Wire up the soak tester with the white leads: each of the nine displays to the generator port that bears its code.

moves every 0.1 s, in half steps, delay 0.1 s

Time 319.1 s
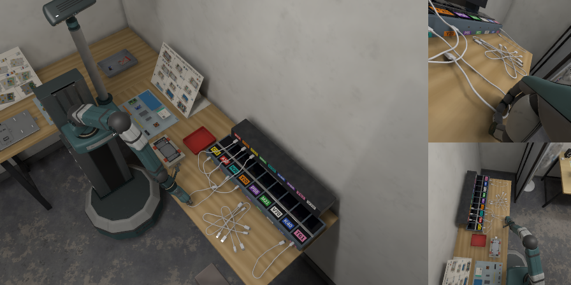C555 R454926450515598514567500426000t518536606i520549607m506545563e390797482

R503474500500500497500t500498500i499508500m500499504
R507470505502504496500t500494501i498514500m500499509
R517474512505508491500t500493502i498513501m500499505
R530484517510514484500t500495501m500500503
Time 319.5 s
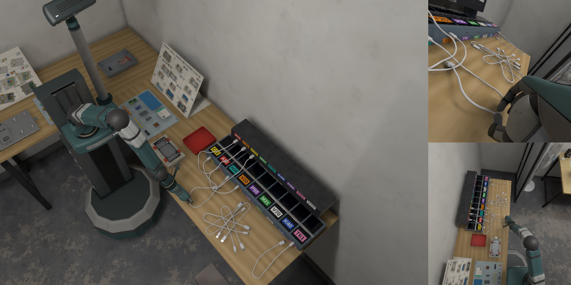C555 R455921451518597515566500425003t517533607i518559607m507543569e389794483

R540492524512518477500t500499499m500500502
R543498527514518476500t500500499m500500504
R544500531515518475500i500499500
R542500533518518475500i500499500
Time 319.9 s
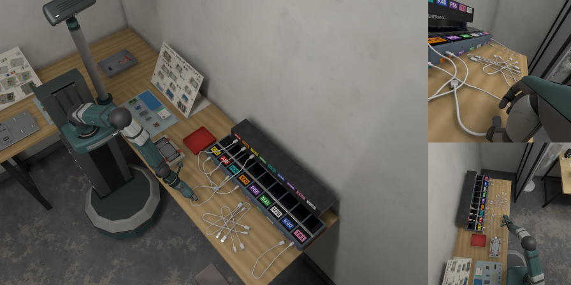C555 R464920456534592520556497417008t517530606i518564608m507543573e391795486

R542500533518518475500
R538500531517514476500
R530500524513510481500
R520498518508508488500
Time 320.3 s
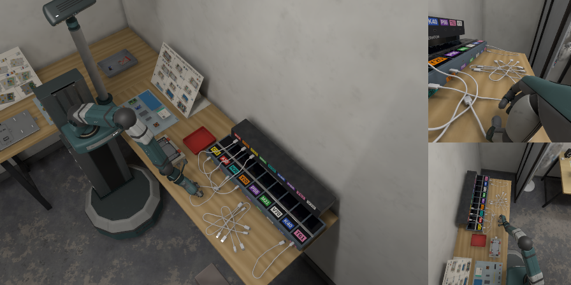C555 R473919463552582526546499411008t517530606i518564608m507543574e395799489

R509500508505504493500
R503500503
hold
hold
R502506506502502496500t500499500i500501500
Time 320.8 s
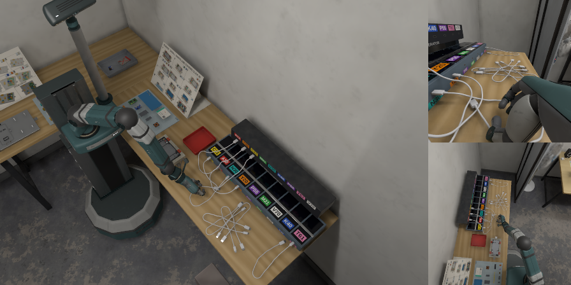C555 R475919464556578527544500410008t517530606i518564608m507543574e396800490

R507512512505504491500
R510522518507506486500
R511528520507506484500t500499500i500501500
R507530515507504486500
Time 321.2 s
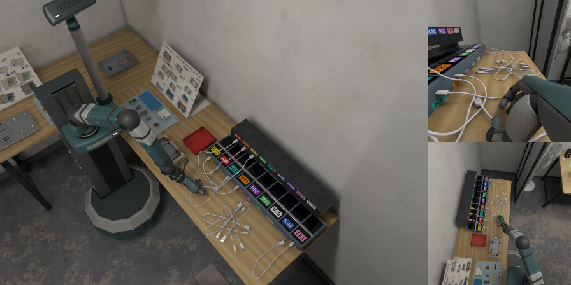C555 R477922467562573528541500409010t517529606i518565608m507543574e398803491

R505526509504502492500
R503518503
R500510500
hold
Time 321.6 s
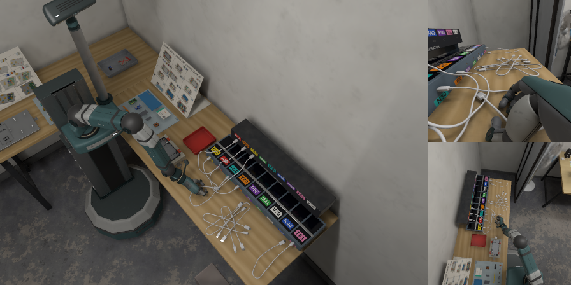C555 R478927469566570529540500408010t517529606i518565608m507543574e400810491

hold
hold
R500500500
R500502500
hold
R500504500
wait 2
Rt500505500i500495500
hold
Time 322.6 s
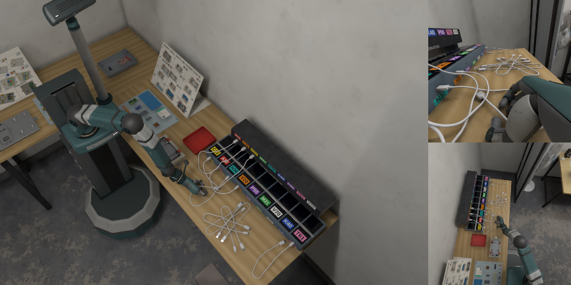C555 R478927469566569529540500408010t518529606i518565608m507543574e400811491

hold
Ri501495500
Ri501495500
Rt500498500
